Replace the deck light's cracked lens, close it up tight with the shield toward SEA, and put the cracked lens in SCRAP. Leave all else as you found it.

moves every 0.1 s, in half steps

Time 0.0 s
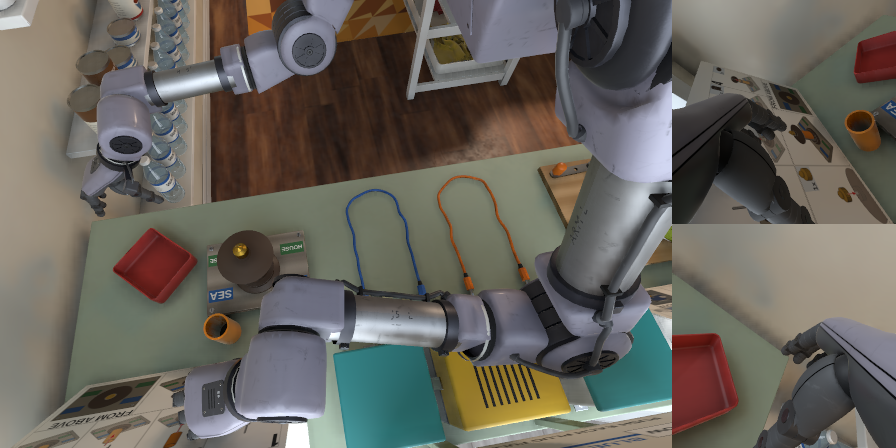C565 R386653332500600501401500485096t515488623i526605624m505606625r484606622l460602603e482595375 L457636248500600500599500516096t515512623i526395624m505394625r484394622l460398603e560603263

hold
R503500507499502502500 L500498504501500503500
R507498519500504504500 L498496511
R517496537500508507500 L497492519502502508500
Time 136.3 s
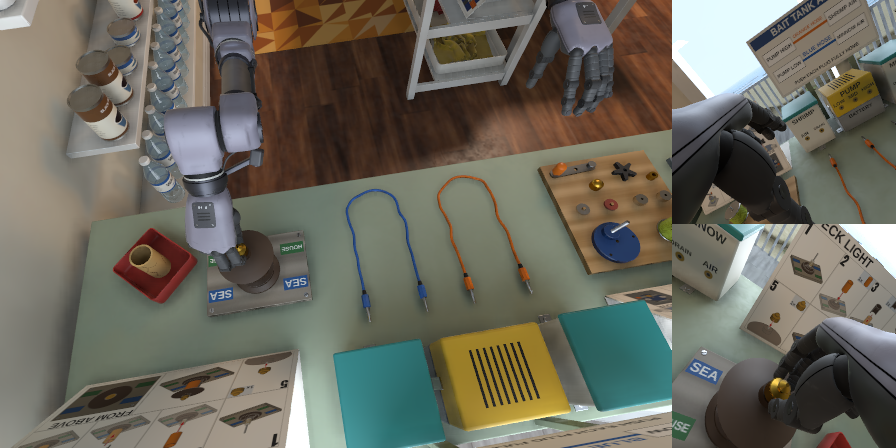C565 R449647304501600501492501400017t513532624i522566625m505562625r488541558l473539553e444608408 L588617362498592461481538590096t515512623i526395624m505394625r484394622l460398603e562604477

R506498494499612502500r500501499l500501498
R504498493499612502500
R504500493499614502500
R502500494499612502500t505514496i500497499r500501499l500501499
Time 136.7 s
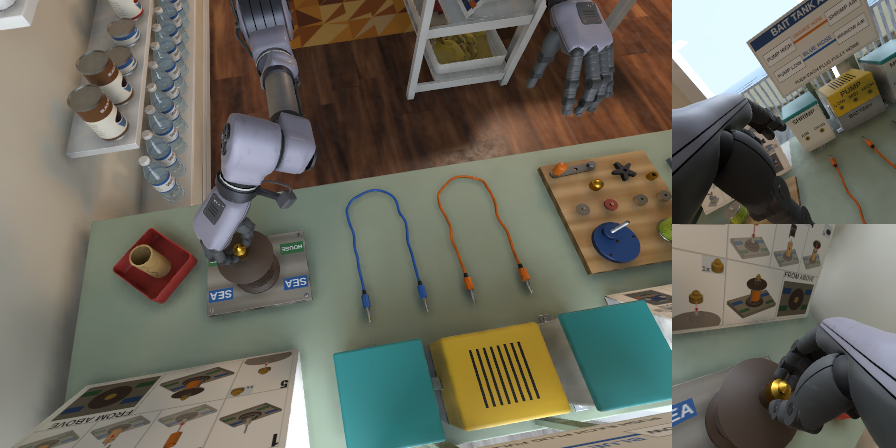C565 R449647304501600501421502439017t513532624i522565624m505562624r488542557l472539551e462606402 L589617362498592461481538590096t515512623i526395624m505394625r484394622l460398603e562604477

R500498493500614504500
R500498493501614503500
R498498492499614502500
R497498493499612502500t502507498i500498499m500498499
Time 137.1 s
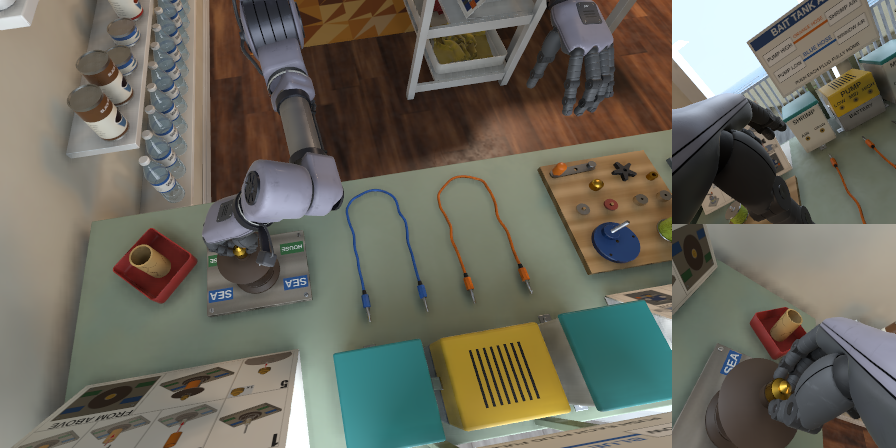C565 R449647303501600500402501518017t513532624i522565624m505563625r488543556l472540551e469597383 L589617362498592461481538590096t515512623i526395624m505394625r484394622l460398603e562604477

R497498493502612501500t500499500i500499500m500499500
R494498494502588501500i500501500m500500499
R495496497502544501500t501499500m500500499
Rt501500500i500502500m500500499
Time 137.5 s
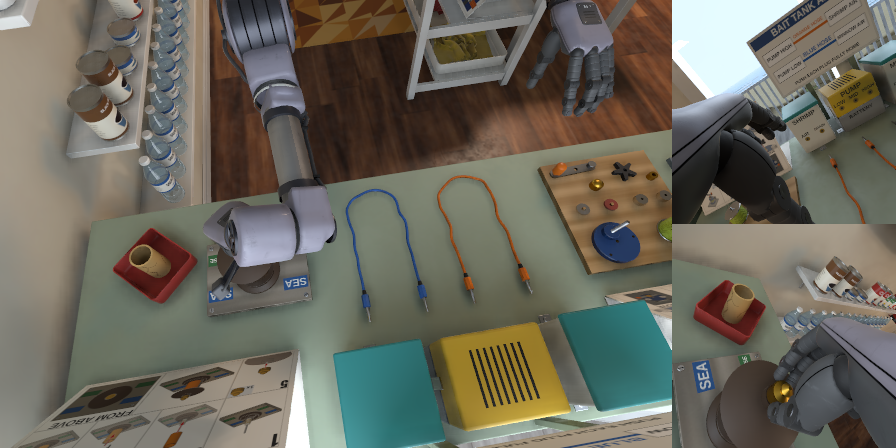C565 R449647303500600500422500563022t513528624i522566624m505565624r488543556l472540551e468584367 L589617362498592461481538590096t515512623i526395624m505394625r484394622l460398603e562604477

hold
Rt500498499i500503500m500503500
R500500500500476500500i500502500
R501502498500432500500i500501500
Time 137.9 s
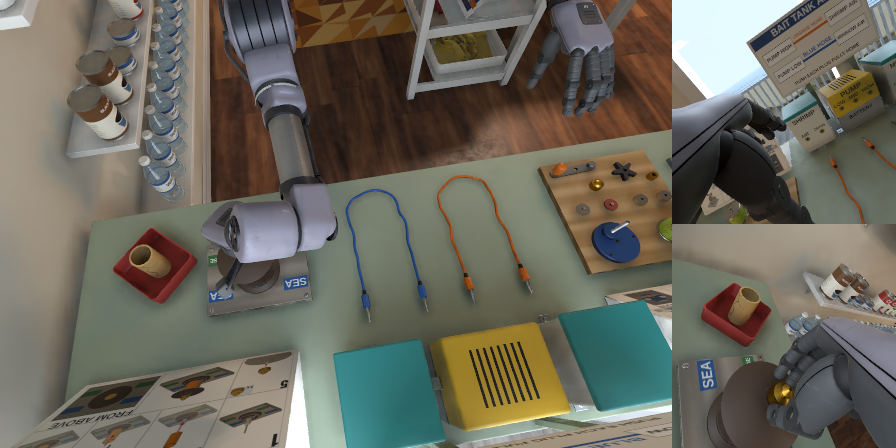C565 R449646302500600500414500551026t513527624i522569624m505567624r488543556l472540551e468586368 L588617362498592460481538590096t515512623i526395624m505394625r484394622l460398603e562604477

R503504502500400500500t501497500r500499503l500499503
R502502504500390500500i500499501m500501501r500499505l500499504
R501500503499386502500t502498501r500499505l500499504
R501500503497388501500i500500501m500501501r500499505l500499505
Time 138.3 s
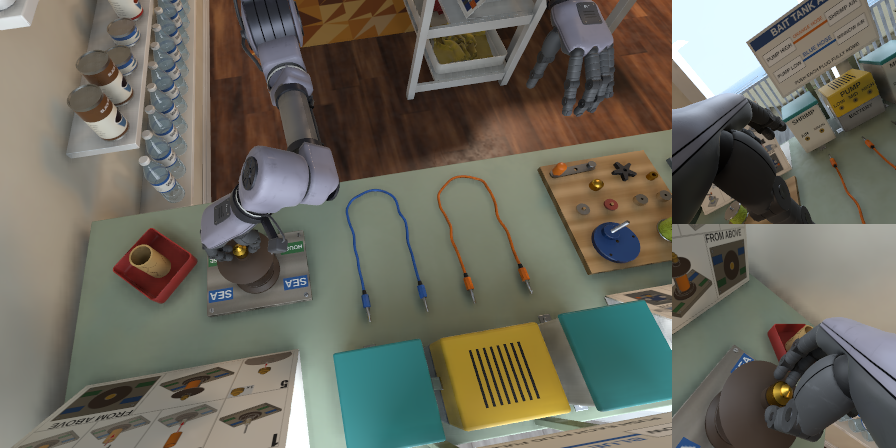C565 R449647303500600501404501473029t514524624i522568625m505569625r488541561l473539555e468600388 L589617362498592461481538590096t515512623i526395624m505394625r484394622l460398603e562604477

R502500501498386499500r500499505
R499500502498388499500r500499504l500499504
R499498502497388501500
R501498503497386501500
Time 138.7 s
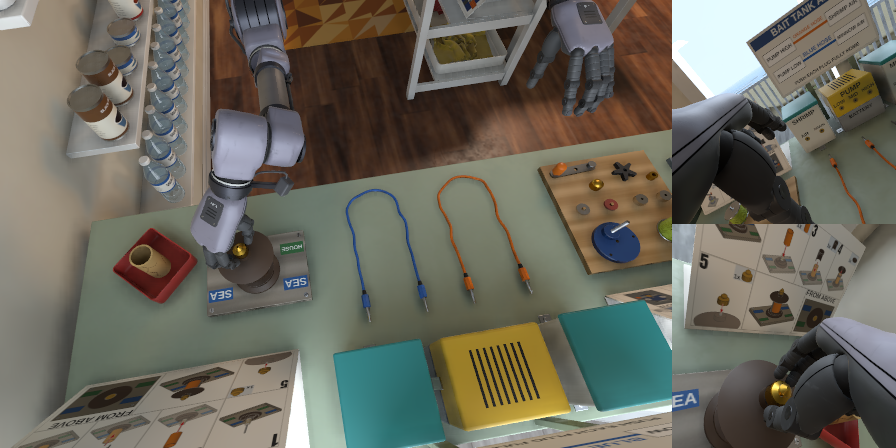C565 R449647303499600501456500410030t515524625i522569626m505569626r489540566l473538559e459607405 L589617362498592461481538590096t515512623i526395624m505394625r484394622l460398603e563604477

R500500500498388499500
R500498500499388497500
R499498502499386497500
R500498500499386497500
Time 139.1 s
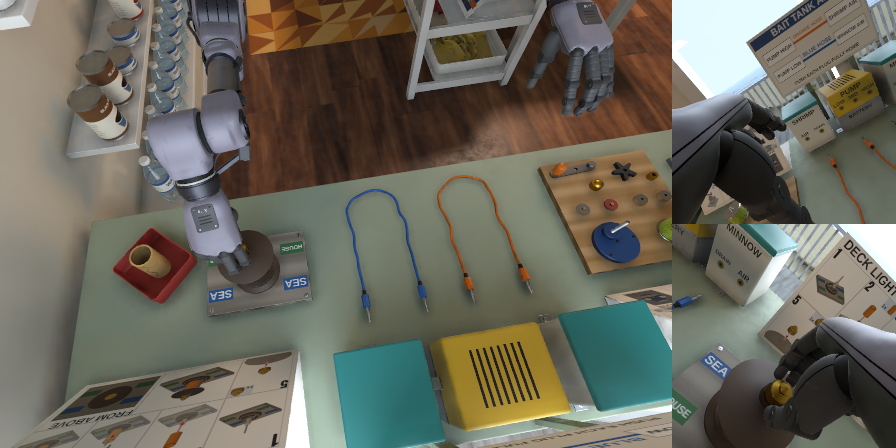C565 R449647303498600500536501407030t515524625i522569626m505569626r489540566l473538560e439607406 L588617362498592461481538590096t515512623i526395624m505394625r484394622l460398603e563604477

R498498499500388496500
R498496499502386497500
R498496499502388497500
R500498500502388497500
